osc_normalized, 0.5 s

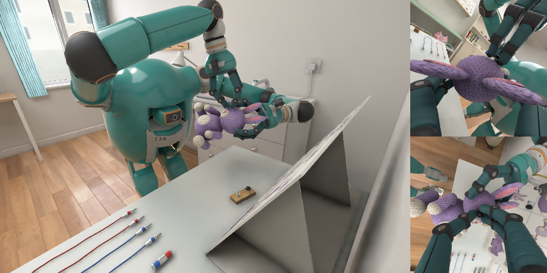R 429 69 231, 11 19 -98, 87 45 19, 6, tips 0 -12 146, 12 10 147, -12 12 148. L 442 85 175, -45 -89 0, -71 35 61, 81, tips 0 49 146, 12 -49 147, -12 -48 146. Base. Camera 855 -341 380, -74 54 -40, 61 79 -5

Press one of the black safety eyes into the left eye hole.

[0.008, -0.005, 0.079, 0.008, -0.005, -0.010, 0.78, 0.000, -0.018, 0.003, 0.000, 0.029, 0.000, 0.000, 0.020, -0.004, 0.000, 0.000, 0.000, 0.000, 0.000, 0.000, -0.05, 0.000, 0.000, 0.000, 0.000, 0.000, 0.000, 0.000, 0.000, 0.000, 0.000, 0.000, 0.000]
